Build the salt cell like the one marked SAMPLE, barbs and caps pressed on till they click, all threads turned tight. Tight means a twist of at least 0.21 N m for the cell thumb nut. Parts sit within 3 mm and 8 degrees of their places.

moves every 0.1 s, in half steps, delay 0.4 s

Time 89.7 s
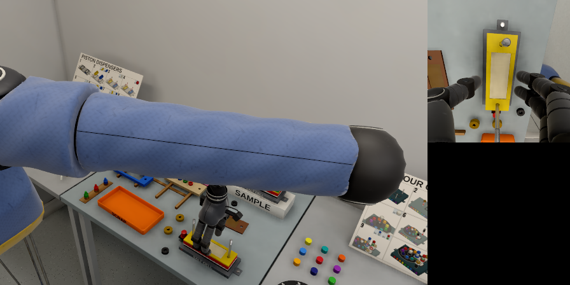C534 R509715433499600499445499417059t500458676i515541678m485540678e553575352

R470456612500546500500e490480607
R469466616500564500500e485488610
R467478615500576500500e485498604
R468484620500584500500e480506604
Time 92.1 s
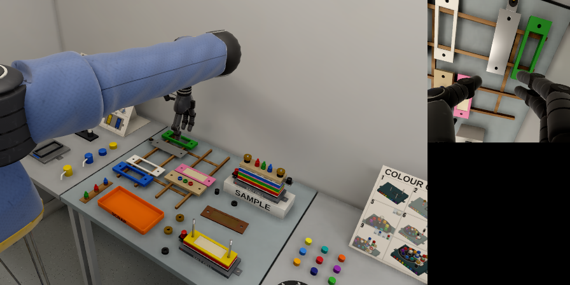C534 R478706569499600499543501590059t500458676i515541678m485540678e500582470

R500522516
R501508504
R501500498
hold
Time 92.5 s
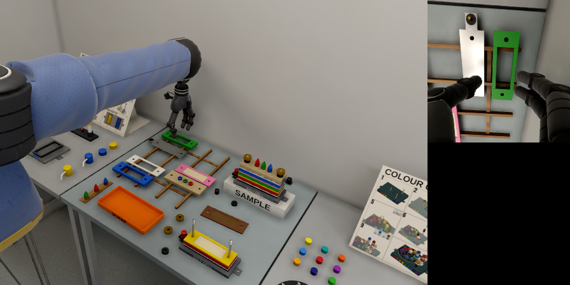C534 R475716587499600499556502583059t500458676i515541678m485540678e475593484

hold
hold
hold
R497498495
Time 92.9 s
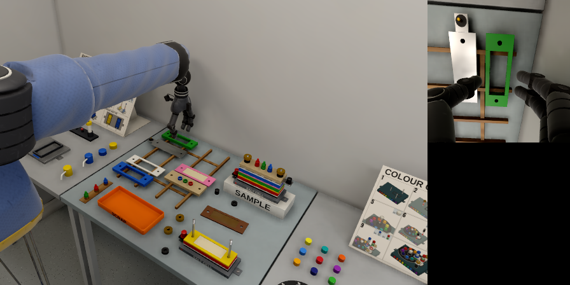C534 R476719589500600500555500583059t500458676i515541678m485540678e469596487

hold
hold
R495496495
hold
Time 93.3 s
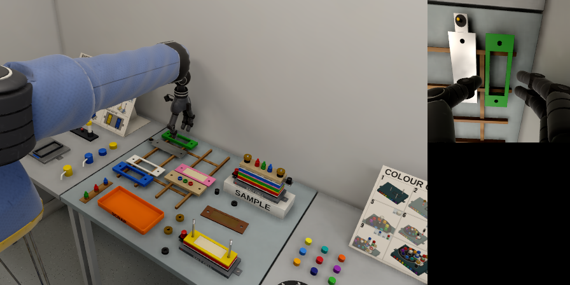C534 R475719589500600500555500583059t500458676i515541678m485540678e469596487

R497500497
R497514497502500501500
R493526496502498499500
R495534497
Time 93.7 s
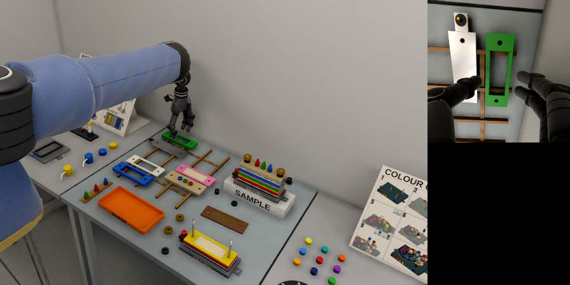C534 R475720589500600500555500583059t500458676i515541678m485540678e470596486

R494532498502500499500
R495528497
R497518495
R497506497
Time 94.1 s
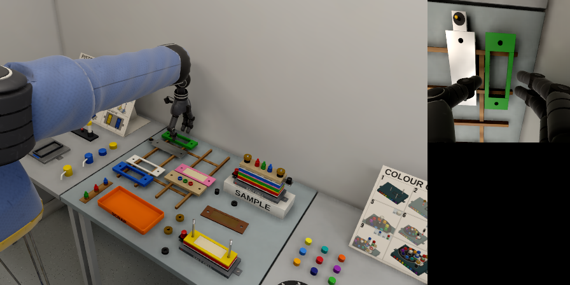C534 R475723589500600501555499584059t500458676i515541678m485540678e470598486

hold
R497498495
Rt500501501i500498500m500498500
Rt500504501i500495500m500495500
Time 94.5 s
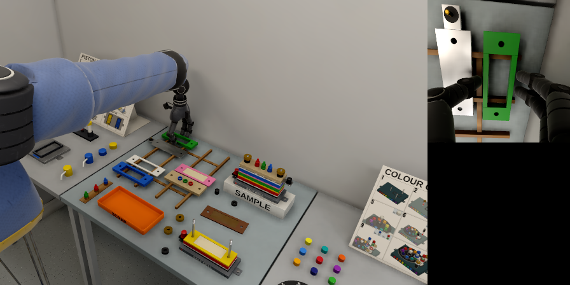C534 R475729589501600502555498584059t500459676i515541678m485540678e467602486

Rt500504500i500495500
Rt500500499i500495500m500495500
Rt500502500i500499500m500499500
Rt500511498i500493499m500494499
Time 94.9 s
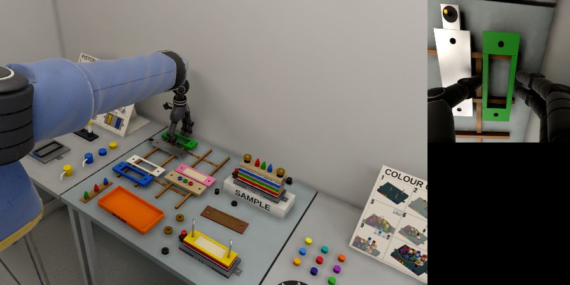C534 R475729589501600502555498584058t500459676i515540678m485540678e467603486

Rt500519495i500489497m500489497
Rt500522494i500485496m500485496
Rt500520494
R497490495t500520495i500484496m500484496
R497482495
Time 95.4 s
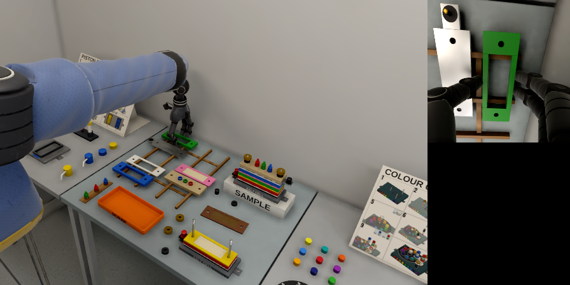C534 R475729589501600502555498584051t500462677i515536678m485536678e467603486

R497472495e496482507
R495464497e496478507
R497462497
R497470497
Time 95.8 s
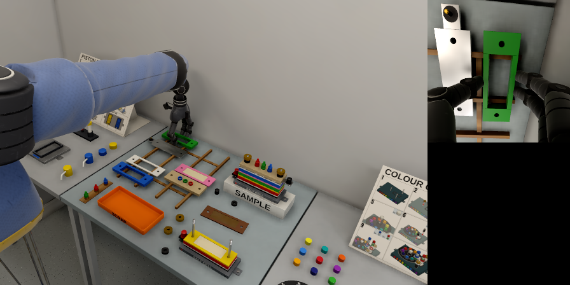C534 R475729589501600502555498584050t500463676i515536678m485536678e468602486

R497478497
hold
hold
hold
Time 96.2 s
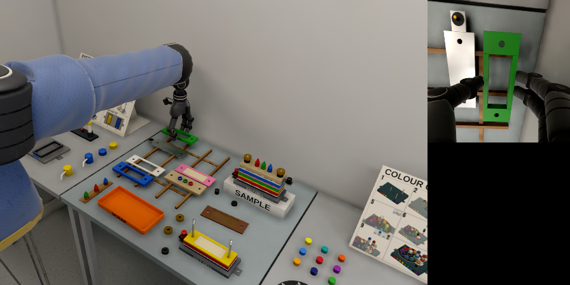C534 R475722589501600502555498584050t500463676i515536678m485536678e472597485

R498482485
R500466469
R507454442500496500500
R512454418500488500500
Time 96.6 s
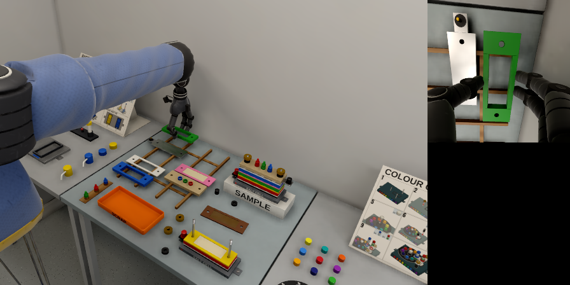C534 R475721589501600502555498584050t500463676i515536678m485536678e473595485

R519454399500468500500
R519458389498448501500e602452428
R522460386498436501500e594446428
R522466386498430501500e584448427
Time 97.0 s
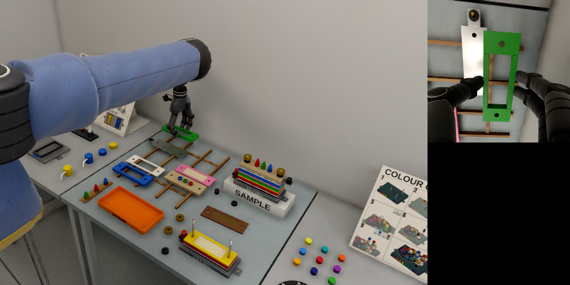C534 R476714581502600502553497585050t500463676i515536678m485536678e485591479

R523468384498424501500
R525470383498420501500
R527472383498416501500e562446423
R525474383498414501500e553444427
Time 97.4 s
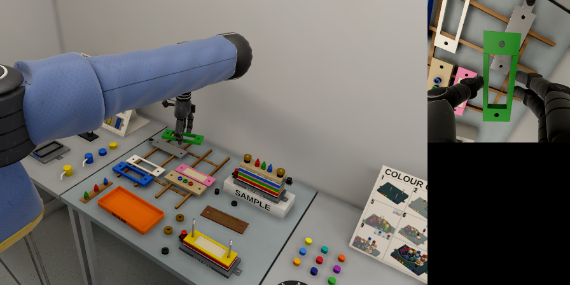C534 R480706558501600503517496599050t500463676i515536678m485536678e509579463

R524476386498414501500
R524478388498414499500
R527480385498412499500e544458419
R526480387498414501500e537458423
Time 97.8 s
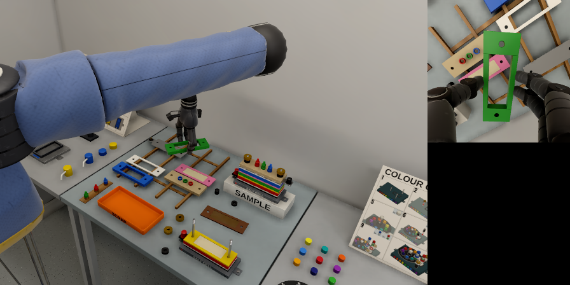C534 R486700533499600503458497591050t500463676i515536678m485536678e525567445

R526480387498414501500e533460422
R525482384498414499500e533462416
R525484384498414499500e529466417
R527486385498416499500e528472412
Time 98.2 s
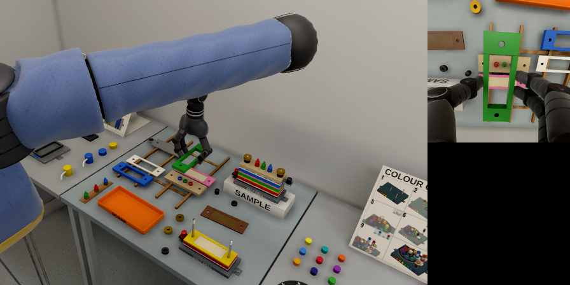C534 R491696509498600502413497549050t500463676i515536678m485536678e536557427

R528486381498418499500e528478404
R526488381498422501500e524480403
R526492381498426501500
R527494385498432499500
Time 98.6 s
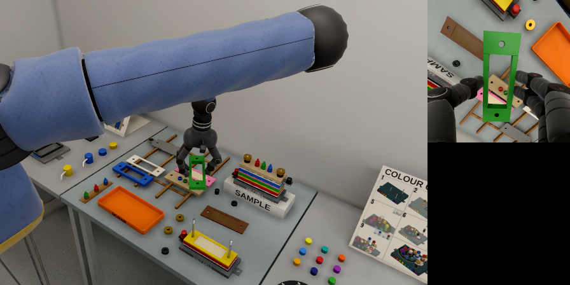C534 R497693485497600500401497487050t500463676i515536678m485536678e543548409

R527498383498440499500
R524506386498454499500
R521516398498474499500e516548380
R518524418e513582383
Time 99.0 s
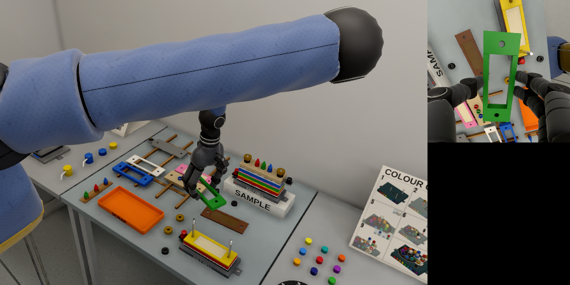C534 R503692459497600498423497436050t500463676i515536678m485536678e548543387

R510532449e509580420
R504532478e503562464
R499522498e503538488
R496512501e502532486
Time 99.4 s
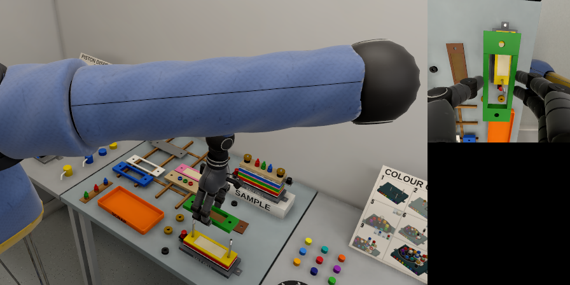C534 R508694436498600497444497417050t500463676i515536678m485536678e552548362

R496502501e500524485
R497504497e500524485
R498500499e501518490
R498504499e500518492
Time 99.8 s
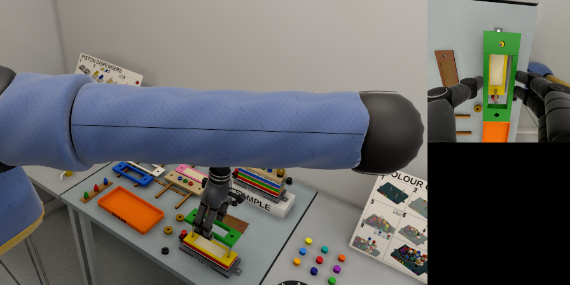C534 R510700432498600497444496417050t500463676i515536678m485536678e553561352

R496508499e500524485
R496506499e499524487
R496502499
hold
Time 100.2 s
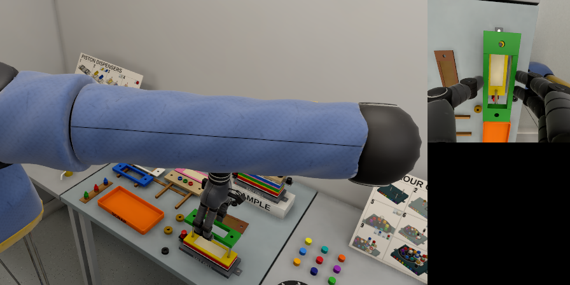C534 R510701431498600497444496417050t500463676i515536678m485536678e553565350

hold
hold
hold
R498502499502500501500
